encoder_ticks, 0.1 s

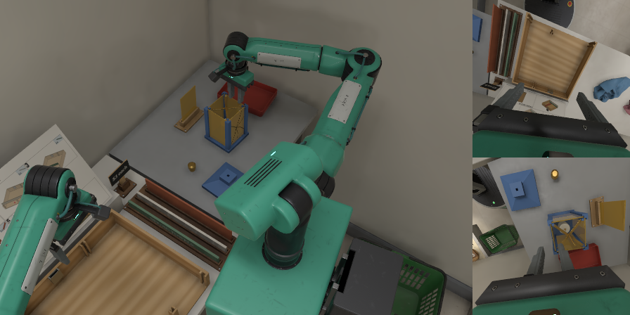R joints 38 100 -36 109 -82 90 -63, 415 -588 256, 0 0 -100, 97 -26 0, 28. L joints 119 34 -92 107 -63 97 -106, 489 108 414, 0 0 -100, 0 100 0, 110. Torso joints 646. Base. Camera -16 390 1316, 24 -56 -79, -91 -41 1
2476,3191,1644,3283,1120,3069,1335,28,3402,2437,1004,3269,1334,3147,847,110,646,0,0,2048

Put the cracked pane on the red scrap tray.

2462,3190,1617,3272,1104,3032,1322,28,3402,2437,1004,3269,1335,3147,847,110,646,0,0,2048
